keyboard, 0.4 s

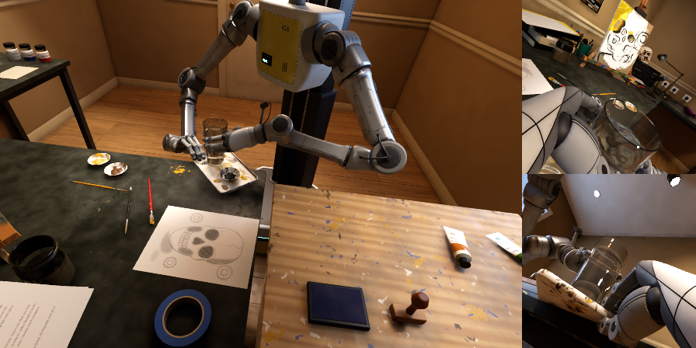R -176 605 810, 59 24 -77, 15 -97 -19, 0, tips 17 42 134, 25 57 135, 7 58 135, -11 65 131. L -115 503 801, -70 42 57, 63 0 77, 70, tips 12 -8 134, 25 -94 135, 7 -93 135, -11 -90 131. Camera 609, 5 63 77, 100 -8 0

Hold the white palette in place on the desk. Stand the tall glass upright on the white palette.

L> f1 x14
